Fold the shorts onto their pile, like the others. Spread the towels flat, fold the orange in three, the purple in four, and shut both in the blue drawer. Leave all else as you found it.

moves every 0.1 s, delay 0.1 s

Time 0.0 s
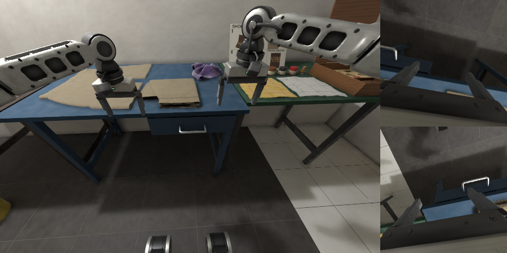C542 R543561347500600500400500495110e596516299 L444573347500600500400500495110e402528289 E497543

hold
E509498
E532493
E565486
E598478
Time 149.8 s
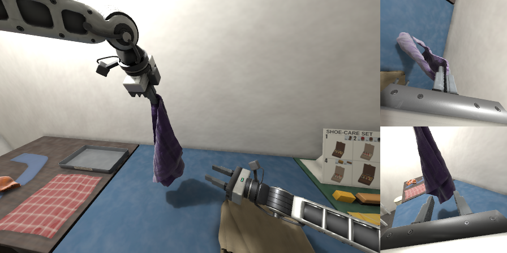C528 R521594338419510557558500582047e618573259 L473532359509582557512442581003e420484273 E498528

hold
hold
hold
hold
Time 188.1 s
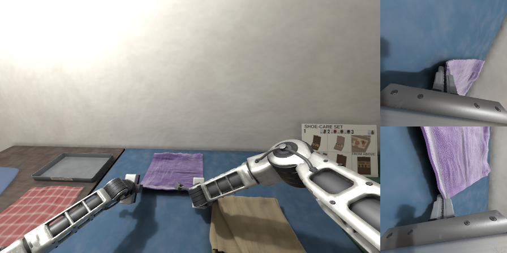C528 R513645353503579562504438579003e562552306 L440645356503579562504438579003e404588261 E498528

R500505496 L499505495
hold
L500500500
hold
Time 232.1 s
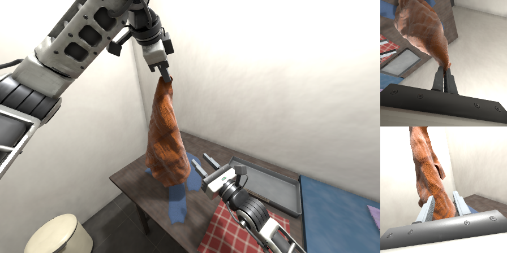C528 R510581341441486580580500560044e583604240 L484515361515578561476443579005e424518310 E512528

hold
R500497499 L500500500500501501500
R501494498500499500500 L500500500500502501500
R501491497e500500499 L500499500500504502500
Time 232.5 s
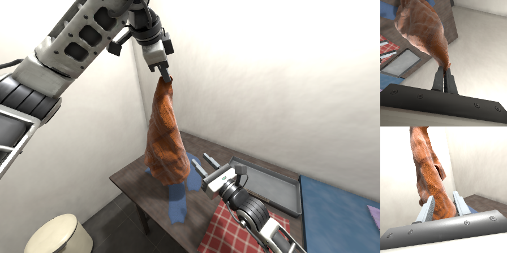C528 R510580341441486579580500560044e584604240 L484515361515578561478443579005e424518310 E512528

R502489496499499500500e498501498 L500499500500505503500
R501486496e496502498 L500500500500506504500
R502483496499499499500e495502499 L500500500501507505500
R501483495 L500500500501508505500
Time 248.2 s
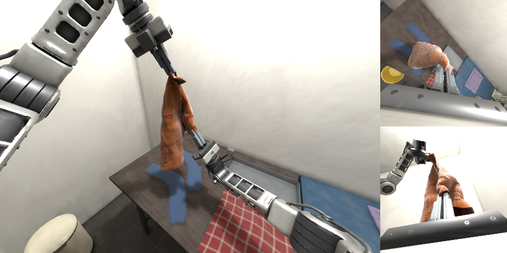C528 R504562361445425538558500582003e567580280 L488510360543584533590460484005e425515310 E512528

hold
hold
hold
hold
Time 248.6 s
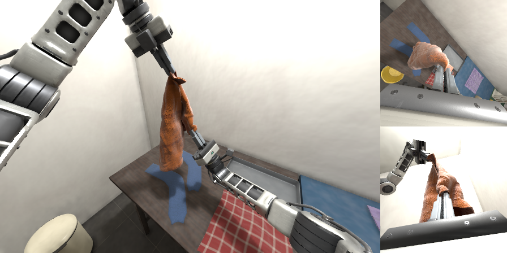C528 R504562361445425538558500582003e567580280 L488510360543584533590460484005e425515310 E512528

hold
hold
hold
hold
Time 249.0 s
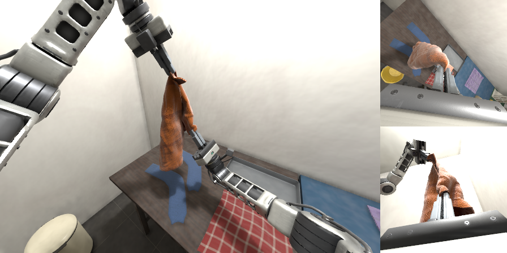C528 R504562361445425538558500582003e567580280 L488510360543584533590460484005e425515310 E512528

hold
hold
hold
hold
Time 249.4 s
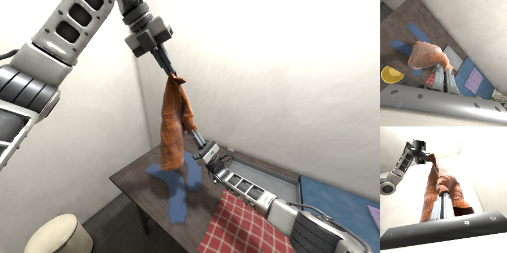C528 R504562361445425538558500582003e567580280 L488510360543584533590460484005e425515310 E512528

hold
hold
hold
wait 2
R502498499498500498500
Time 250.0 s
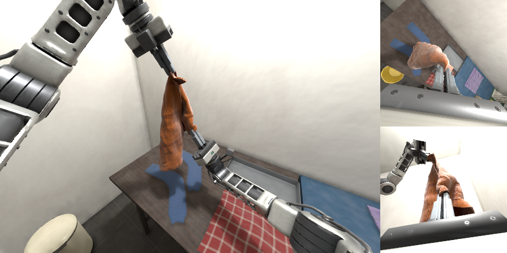C528 R504562361445425538558500582003e567580280 L488510360543584533590460484005e425515310 E512528

R504497497497500496500
R507495495496500494500
R509493494494500493500
R511490493493501491500
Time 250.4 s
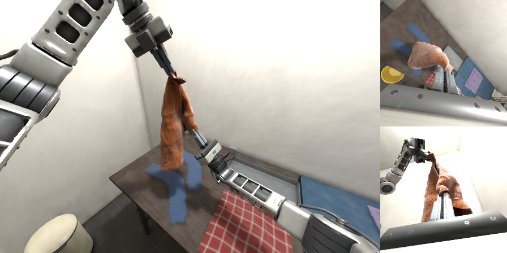C528 R506560360442430541558500582003e575580278 L488510360543584533590460484005e425515310 E512528

R511489491492501489500
R511489491492501488500
R511489491491501489500
R510489492492501489500
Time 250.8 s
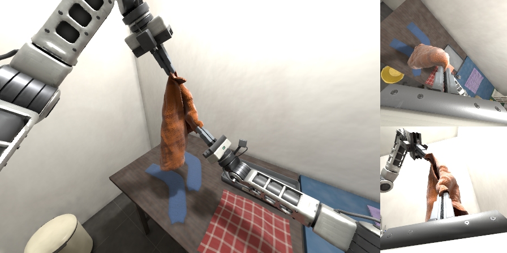C528 R511555356432447551559501580003e595575272 L488510360543584533590460484005e425515310 E512528

R510488492492502489500
R510488493492502489500
R509488493492502489500
R508488493492503489500
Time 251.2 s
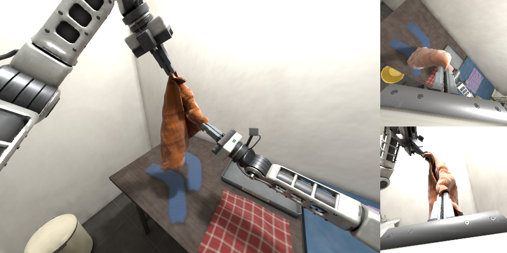C528 R515551353427463557562501579003e604570268 L488510360543584533590460484005e425515310 E512528

R507488493493503489500
R507488494493503489500
R508486494493504489500
R508486493493504488500
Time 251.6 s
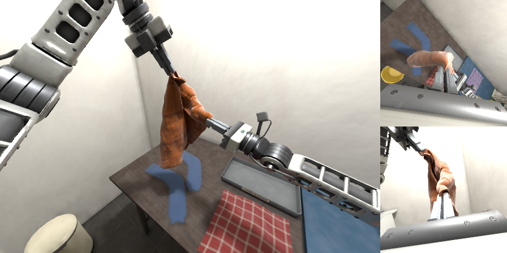C528 R519545350425485564565499576003e612563264 L488510360543584533590460484005e425515310 E512528

R508486493493505488500
R507486493493505488500
R506486493493505489500
R506485494494505489500
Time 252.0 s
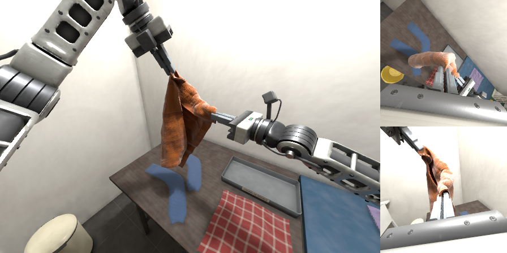C528 R522539347429505570570494571003e615555264 L488510360543584533590460484005e425515310 E512528

R506485494494506488500
R506485494494506488500
R505486494494505489500
R504486495495504489500
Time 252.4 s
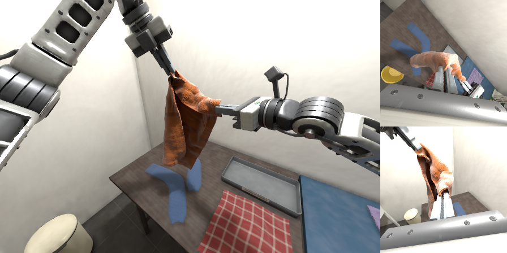C528 R525532344437523574574488566003e615545267 L488510360543584533590460484005e425515310 E512528

R503486496495504489500
R503487496495504488500
R503487496495504487500
R502487496496503487500
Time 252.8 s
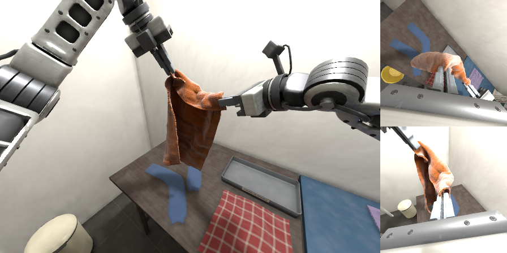C528 R526527342447539575575480563003e613534270 L488510360543584533590460484005e425515309 E512528

R502487497497502486500
R502488497497502486500
R503487496497501485500
R502487496497500484500
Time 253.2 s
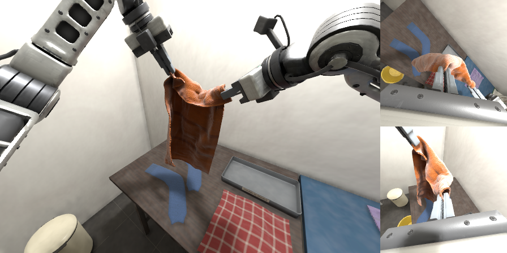C528 R527522341457551575572470562003e609526273 L488510360543584533590460484005e425515309 E512528

R502487497498499483500
R502487497498498483500
R502487497498497483500
R502488497498497483500
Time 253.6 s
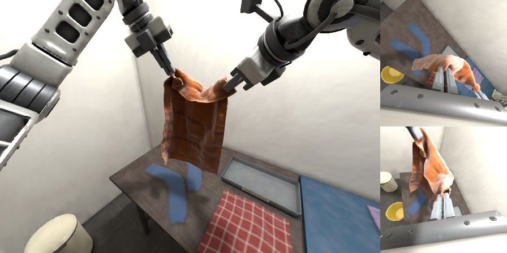C528 R528515339471564572560454565003e602513275 L488510360543584533590460484005e425515309 E512528

R502488497497496483500
R502489497497496484500
R501491497498496486500
R501493498498497490500
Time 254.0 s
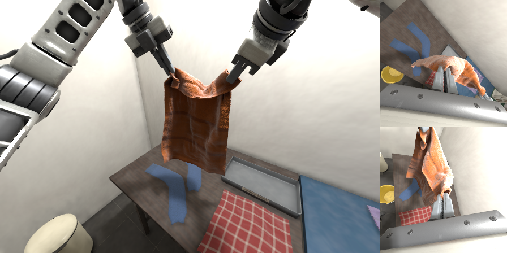C528 R529511338483571568546445570003e597506276 L488510360543584533590460484005e425515309 E512528

R501495499498498493500
hold
R499499500500499499500
hold
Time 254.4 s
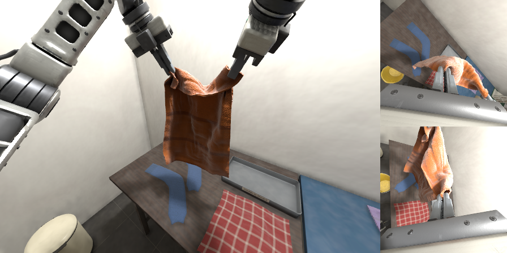C528 R529509337489574566537442572003e593503276 L488510360543584533590460484005e425515310 E512528

R500500500
hold
hold
hold
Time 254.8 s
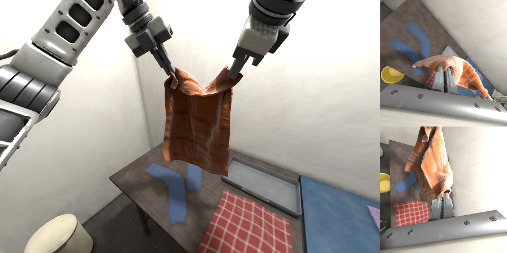C528 R529509337488574566537442572003e593503276 L488510360543584533590460484005e425515310 E512528

hold
hold
hold
hold
hold
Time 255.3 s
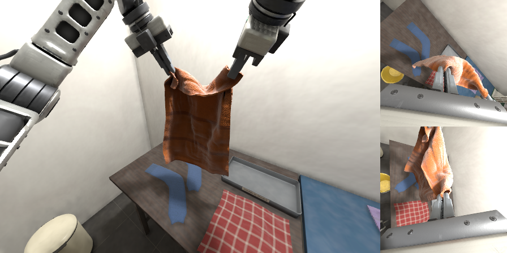C528 R529509337488574566537442572003e593503276 L488510360543584533590460484005e425515310 E512528

hold
hold
hold
L500500500500500500540
L500500500500500500540
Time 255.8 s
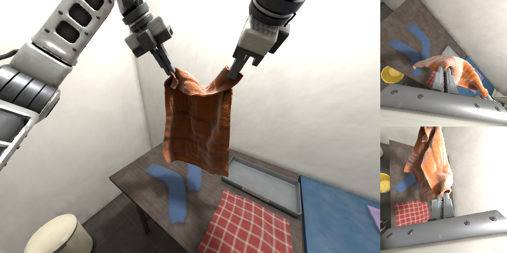C528 R529509337488574566537442572003e593503276 L488510360543584533590460484005e425515310 E512528

L500500500500500500540
L500500500500500500513
hold
hold
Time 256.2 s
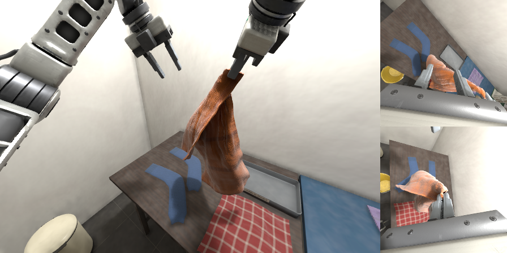C528 R529509337488574566537442572003e593503276 L488510360543584533590460484050e425515309 E512528

hold
hold
hold
hold
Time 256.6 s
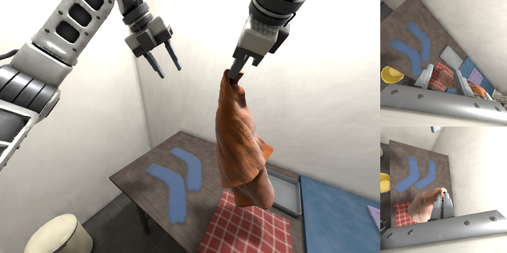C528 R529509337488574566537442572003e593503276 L488510360543584533590460484050e425515310 E512528

hold
hold
hold
hold
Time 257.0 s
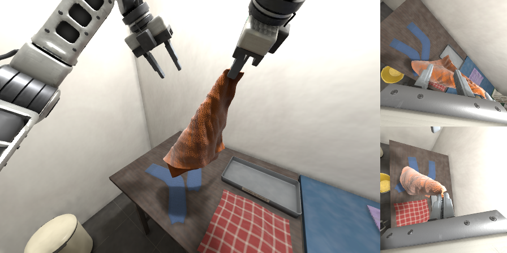C528 R529509337488574566537442572003e593503276 L488510360543584533590460484050e425515310 E512528

L495500501
R499500501 L489500501
R498500501 L481500502
R498500501 L476500503
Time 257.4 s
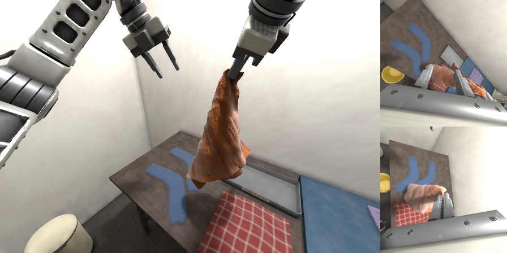C528 R529509338488574566537442572003e593503276 L486510360543584533590460484050e424515309 E512528

R498500501 L476500503
R498499502 L479500502
L484501500499500499500
R499500501 L489503498499499498500
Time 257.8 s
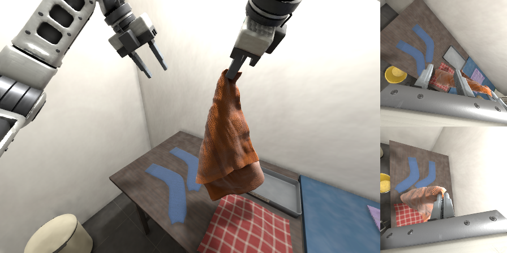C528 R528509338488574566537442572003e592503277 L475510361543584533590460484050e418517307 E512528

R498500501 L492505497498497497500
L494508497497496496500
L494510497497495495500
R499499500 L494512497496494493500
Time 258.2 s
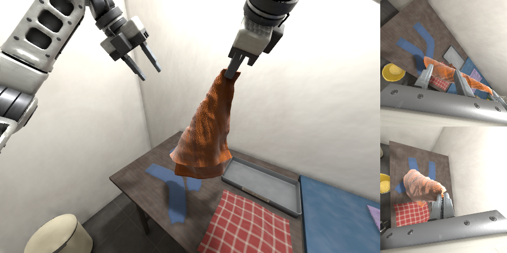C528 R528509339488574566537442572003e592503277 L472512360546583532589456489050e415519306 E512528

R499499501 L495514498495494492500
L495516498494493491500
R499500501 L496518498493492490500
L496518498493491490500
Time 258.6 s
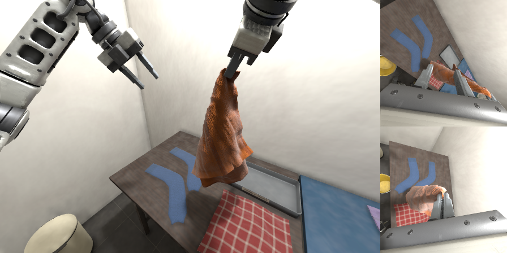C528 R527509339488574566537442572003e591503277 L470519359553579531583444502050e407528303 E512528

R499499500 L497520498492491489500
R499499500 L497521497491491488500
R499499501 L497522497491491488500
R499499501 L498522498490491488497
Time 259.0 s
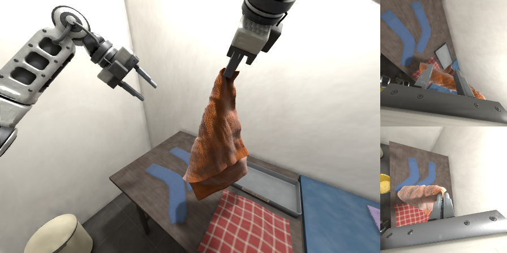C528 R527508339488574566537442572003e591502277 L469526358561574530572433518050e401533299 E512528

L498523498490492488500
R499499500 L498524498489492488500
L498524498489492488500
L499523498489492488500
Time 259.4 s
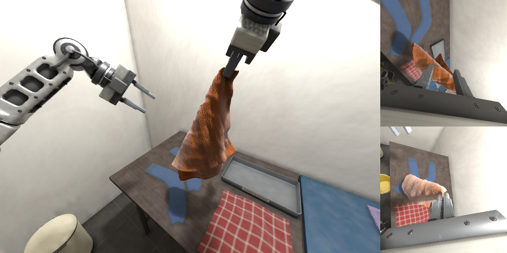C528 R526508339488574566537442572003e590502277 L468538357571565527553426540047e393542291 E512528

R500499500 L499523498489492488500
R500499501 L499523498489493488500e489506485
L499523498489494489500
R499500500 L499522499489494490500
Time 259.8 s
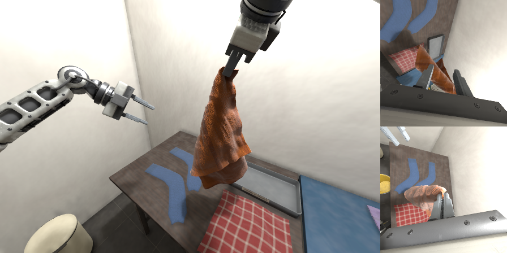C528 R526508339488574566537442572003e590502277 L467547356578557526537425555047e390545286 E512528

R499500500 L500521498489494490500
R499499500 L500520498490495490500
L501520498490496491500
R499499501 L501520498490496492500
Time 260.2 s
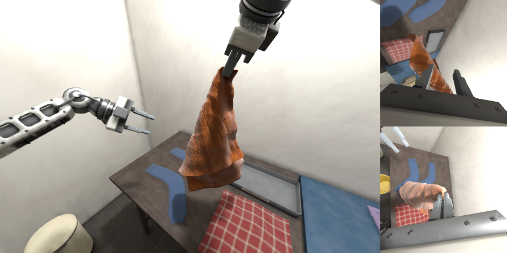C528 R526508340488574566537442572003e590502277 L467556355584549524520431569047e387548281 E512528

L503520497490496491500
L504520495490496491500
L504521495489496491500
R500499500 L504521495489497492500
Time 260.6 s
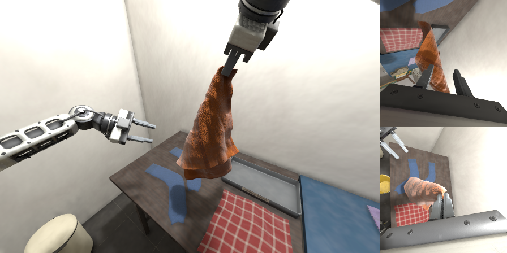C528 R526508340488574566537442572003e589502277 L469566354589540523505442581047e385551278 E512528

L505521495490497492500
R499499500 L506521494490497491500
L507522493489498491500
R499500500 L508522493489498492497
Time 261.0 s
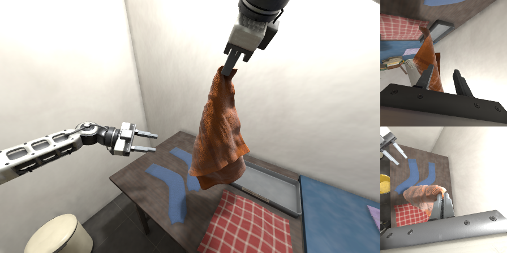C528 R526507340488574566537442572003e589502277 L470574352592532521496454589047e385554277 E512528

R499500501 L508522493489498492500
L508522493489498492500
L509523493489498492500
L510523492489499492500
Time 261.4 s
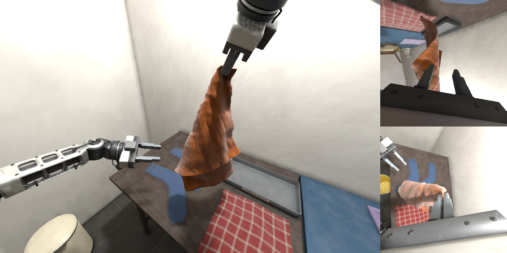C528 R525507340488574566537442572003e589502278 L474585348595523519487472595044e387561276 E512528

R500499500 L510523492489499491500
L510522492489499492500
R499499500 L509521493490499493500
L508518494492500494500
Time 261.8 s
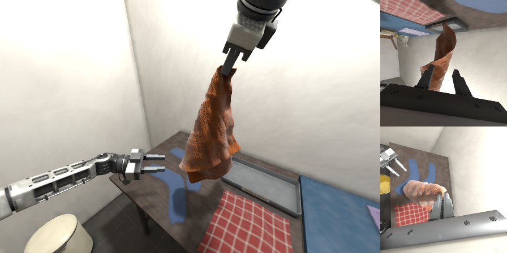C528 R525507340488574566537442572003e589501278 L479594345597514518484490598044e390568275 E512528

L506514495494500495500
L504509496495500497500
R500500500 L502505498
hold
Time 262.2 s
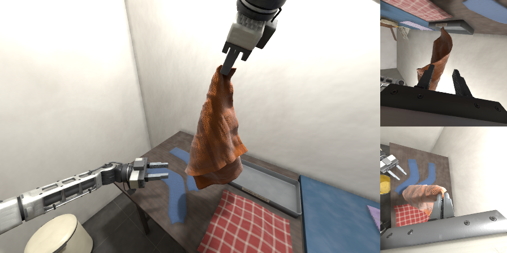C528 R525507340488574566537442572003e589501278 L481600343598509517483500599044e392572275 E512528

L500500500500500500500
hold
hold
hold
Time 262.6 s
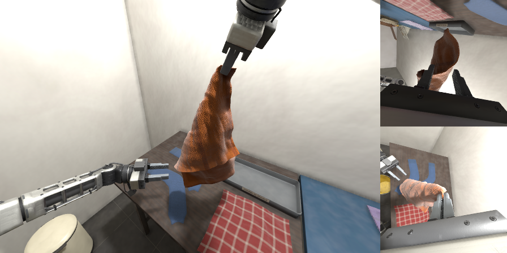C528 R525507340488574566537442572003e589501278 L481600343598509517483500599044e392572275 E512528

hold
hold
hold
hold
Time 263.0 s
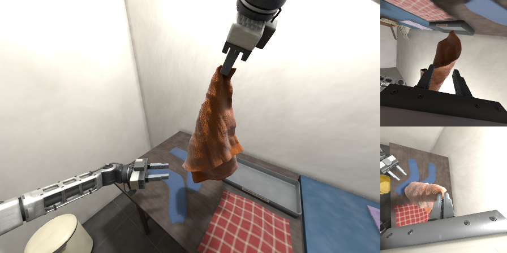C528 R525507340488574566537442572003e589501278 L481600343598509517483500599044e392572275 E512528

hold
hold
hold
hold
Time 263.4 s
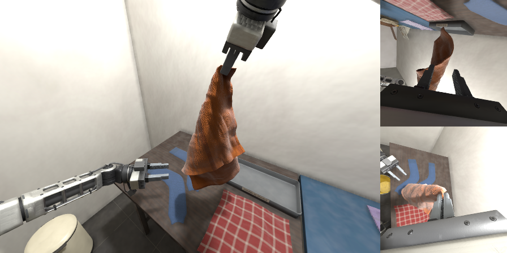C528 R525507340488574566537442572003e589501278 L481600343598509517483500599044e392572275 E512528

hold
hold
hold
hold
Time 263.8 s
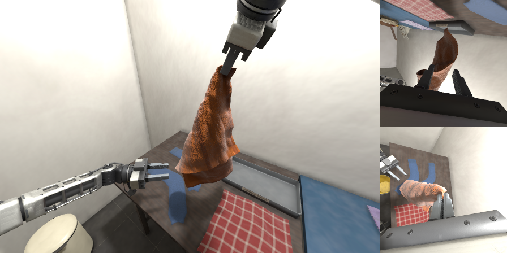C528 R525507340488574566537442572003e589501278 L481600343598509517483500599044e392572275 E512528

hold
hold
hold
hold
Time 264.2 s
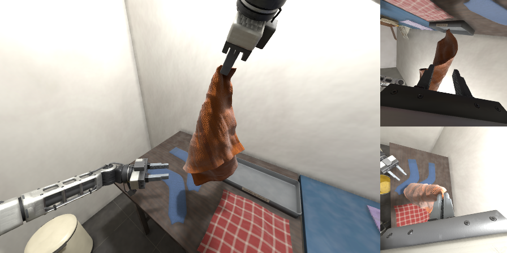C528 R525507340488574566537442572003e589501278 L481600343598509517483500599044e392572275 E512528

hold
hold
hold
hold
